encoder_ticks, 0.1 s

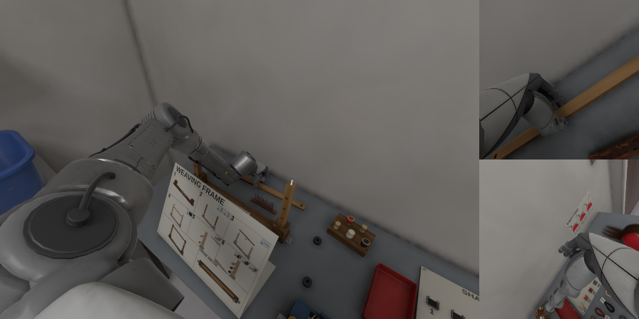R joints -14 68 51 136 81 -80 114, 467 -492 522, 59 69 -42, 55 -72 -42, 104, tips 9 -10 133, 25 112 135, 7 113 135, -11 113 131. L joints 63 54 -115 74 12 -20 111, 706 370 8, 0 0 -100, -100 -3 0, 22, tips 15 -29 134, 25 -66 135, 7 -67 135, -11 -44 64. Torso joints 799. Base. Head 37 42. Camera 121 48 747, 60 45 -66, 59 -80 0
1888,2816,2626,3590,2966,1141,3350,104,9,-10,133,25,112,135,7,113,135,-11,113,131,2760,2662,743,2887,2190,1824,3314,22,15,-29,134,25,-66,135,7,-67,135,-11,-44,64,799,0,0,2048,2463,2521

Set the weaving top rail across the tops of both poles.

1889,2817,2625,3589,2965,1141,3350,104,9,-10,133,25,112,135,7,113,135,-11,113,131,2757,2661,746,2886,2186,1823,3314,7,16,-43,131,24,-62,133,7,-62,133,-11,-45,61,799,0,0,2048,2463,2521
